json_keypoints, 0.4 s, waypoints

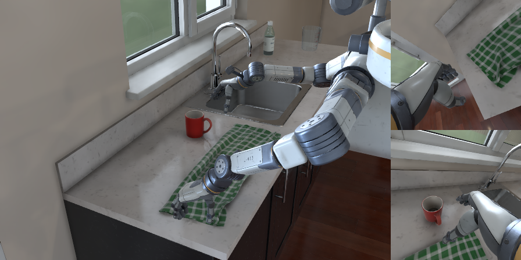R 587 -205 1055, 32 26 -91, 77 -63 10, 96, tips 15 -12 123, 21 106 124, 4 106 125, -12 107 122, -28 104 102. L 372 398 1012, -1 1 -100, -100 0 1, 60, tips 15 -9 124, 21 -84 126, 4 -84 125, -13 -85 122, -28 -87 110. Camera -48 1151 1749, 43 -77 -48, -88 -47 -2
{"right": {"points": [548.6, -236.6, 1164.2, 542.6, -168.7, 1049.7, 632.4, -241.2, 1060.7], "thumb": [15.1, -12.4, 122.9], "index": [21.2, 106.1, 124.1], "middle": [3.6, 106.1, 125.5], "ring": [-12.3, 106.7, 122.0], "little": [-27.9, 104.5, 102.1]}, "left": {"points": [372.2, 396.7, 1132.5, 331.5, 398.1, 1012.7, 411.5, 397.8, 1012.2], "thumb": [15.0, -9.0, 124.4], "index": [21.4, -84.1, 125.8], "middle": [3.9, -84.0, 125.3], "ring": [-12.7, -84.8, 121.8], "little": [-27.7, -86.9, 109.6]}}

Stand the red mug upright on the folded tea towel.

{"right": {"points": [590.9, -206.3, 1148.0, 631.3, -121.3, 1053.6, 684.7, -224.3, 1055.1], "thumb": [14.9, -12.3, 122.5], "index": [21.1, 106.1, 124.0], "middle": [3.7, 106.3, 124.7], "ring": [-12.2, 106.7, 122.0], "little": [-27.8, 104.0, 102.7]}, "left": {"points": [372.2, 396.8, 1132.2, 331.4, 398.0, 1012.5, 411.7, 397.8, 1012.0], "thumb": [15.2, -8.8, 124.3], "index": [21.4, -84.3, 125.8], "middle": [3.9, -84.2, 125.4], "ring": [-12.7, -84.6, 122.0], "little": [-28.2, -86.1, 109.3]}}
